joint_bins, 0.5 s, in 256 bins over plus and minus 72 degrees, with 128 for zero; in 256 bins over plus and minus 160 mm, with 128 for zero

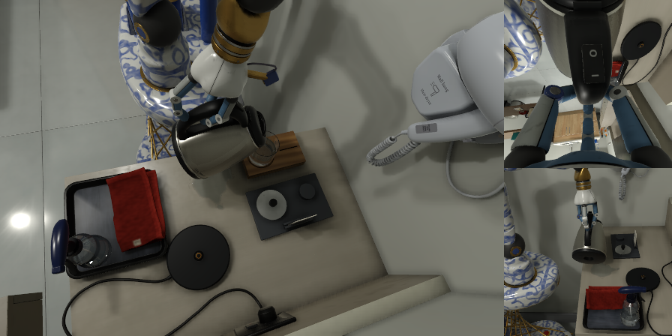R joints -37 -6 -13 109 -21 80 62, 384 49 240, 10 -31 -95, 82 -51 25, 13, tips 0 -7 146, 4 2 145, -28 17 145. Torso joints 468. Base. Camera 659 7 673, -33 23 -92, 26 96 14

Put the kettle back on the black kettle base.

138 119 106 136 156 115 92 58 128 128 128 128 128 128 128 128 128 128 128 128 128
